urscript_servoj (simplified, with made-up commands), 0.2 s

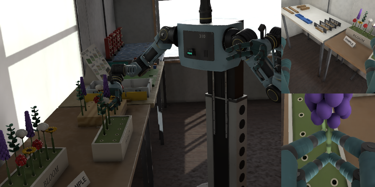R joints 11 46 -19 114 49 -53 89, 552 -201 166, 67 40 -63, 52 -85 0, 3, tips 19 -8 130, 19 11 131, -19 6 130, -19 -4 130. L joints -12 30 71 141 -97 81 -92, 376 428 436, 96 -14 -23, -11 -99 13, 112, tips 19 66 131, 19 -66 131, -19 -66 131, -19 66 131. Torso joints 769. Base. Camera 1568 1211 752, -63 -72 -29, -74 67 -8
right: servoj([0.1979, 0.7957, -0.3271, 1.9906, 0.8523, -0.9221, 1.5602])
right: rq_move(249)
right: set_thumb([0.019, -0.008, 0.130])
right: set_index([0.019, 0.011, 0.131])
right: set_middle([-0.019, 0.006, 0.130])
right: set_ring([-0.019, -0.004, 0.130])
left: servoj([-0.2070, 0.5278, 1.2325, 2.4696, -1.7015, 1.4064, -1.6109])
left: rq_move(0)
left: set_thumb([0.019, 0.066, 0.131])
left: set_index([0.019, -0.066, 0.131])
left: set_middle([-0.019, -0.066, 0.131])
left: set_ring([-0.019, 0.066, 0.131])
set_torso([0.769])
set_base([0.000, 0.000, 0.0000])

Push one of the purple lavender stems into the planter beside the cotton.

right: servoj([0.1907, 0.7851, -0.3369, 1.9744, 0.8412, -0.9039, 1.5519])
right: rq_move(255)
right: set_thumb([0.019, 0.007, 0.123])
right: set_index([0.019, -0.014, 0.117])
right: set_middle([-0.019, -0.016, 0.117])
right: set_ring([-0.019, 0.018, 0.116])
set_base([0.000, 0.000, 0.0001])
